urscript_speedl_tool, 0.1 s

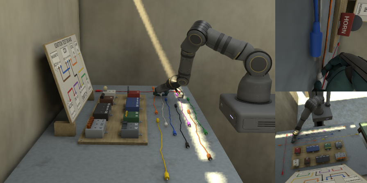R 132 466 1683, 1 65 76, -100 0 1, 3, tips 14 27 91, 15 50 92, 5 36 62. Base. Camera 470, 0 26 97, 100 -1 0

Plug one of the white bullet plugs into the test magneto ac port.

speedl(in_tool([0.000, 0.000, 0.000, 0.00, 0.00, 0.00]), a=5)
rq_move(255)
set_thumb([0.000, 0.051, -0.029])
set_index([0.010, -0.054, -0.028])
set_middle([0.001, -0.001, -0.022])
set_base([0.000, 0.000, 0.00])
